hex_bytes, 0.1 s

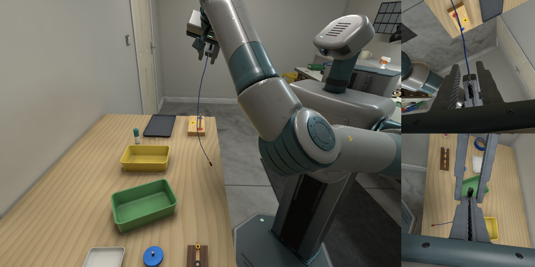R 33 104 745, -29 74 -61, -96 -26 15, 2. L 26 118 720, -4 61 79, -95 -26 15, 30. Camera 1403, 2 49 87, 100 -3 0

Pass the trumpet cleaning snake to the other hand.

82981C7F88048117F9FFF8377F87CB7EE81A821C31
